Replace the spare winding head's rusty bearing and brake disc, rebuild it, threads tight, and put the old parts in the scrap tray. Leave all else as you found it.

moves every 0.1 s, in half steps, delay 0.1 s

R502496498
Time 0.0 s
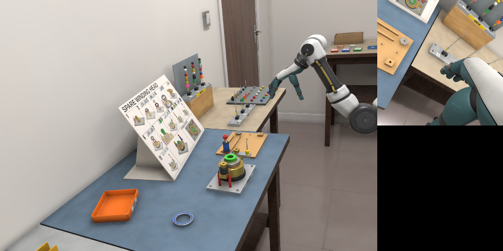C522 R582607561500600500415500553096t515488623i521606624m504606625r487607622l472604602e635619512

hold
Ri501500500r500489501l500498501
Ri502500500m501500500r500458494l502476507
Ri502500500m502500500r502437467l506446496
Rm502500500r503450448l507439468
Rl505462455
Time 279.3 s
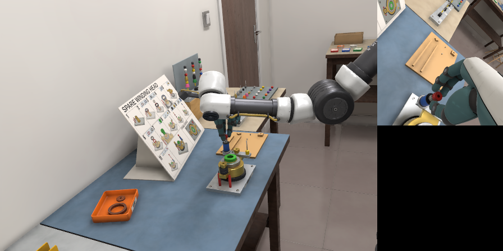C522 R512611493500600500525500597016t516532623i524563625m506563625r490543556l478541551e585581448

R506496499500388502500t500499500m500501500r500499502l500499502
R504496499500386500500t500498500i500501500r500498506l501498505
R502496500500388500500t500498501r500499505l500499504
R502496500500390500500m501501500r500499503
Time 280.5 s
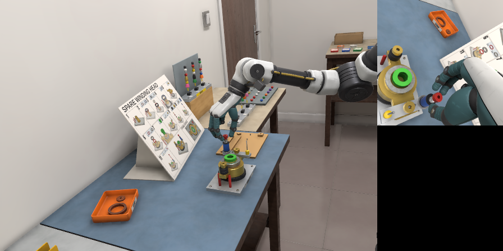C522 R514611494500600501412500453022t515529624i524565625m507565625r490541565l479540558e609574489

R498494500498398498500
R498494500500402500500t500504500i500496500m500495500
R500496498500406500500t500504500i500496500m500496500
R502496498500414500500t500503499i500499499m500499499l501500499
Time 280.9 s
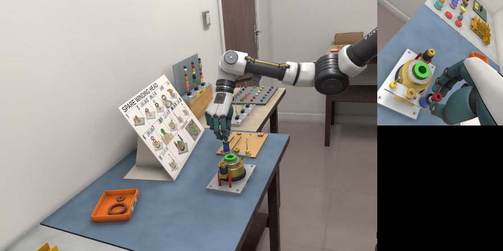C522 R513611494500600501464500407012t515533624i524561625m507560625r490540566l478539560e588566484

R503494495500442500500t500507498i499497499m500497499r500501498l501501498
R503494497500478500500t501510496i499496498m499496498r500500497l501500497
R504496499500522500500t501511496r500500497l501500497
R506496499502560500500t501512496i499496499r500500497l501500497
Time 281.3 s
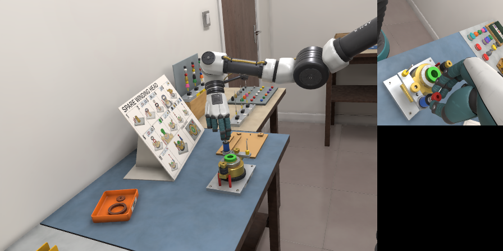C522 R513611494500600500495500400009t516535624i523560625m506558624r490540564l479539557e581561481

R505496497502584500500i499495498r500500497
R505494495500594500500t501511496i499493498m500496498r500500497l500500498
R503494495498600502500t502511496r500500497l500500498
R503496495498602502500t503512496m500495498l500500498
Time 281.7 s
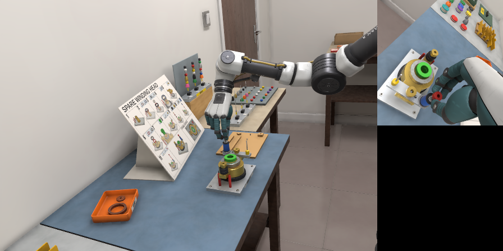C522 R513611494501600501440501420007t514537623i524559625m506558624r490540560l479539555e602571489

R503494493500602502500r500501497l500501498
R501494494500604502500
R501496494500602502500
R499496494500604502500r500501499l500501499
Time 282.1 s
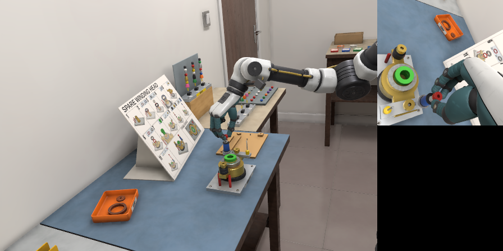C522 R514611494501600500402501480007t514537623i524559625m506558624r490541557l479540552e614580485

R499494494500606502500
R499496496502608500500
R499496496502612500500r499501499l500501499
R499494496502612500500
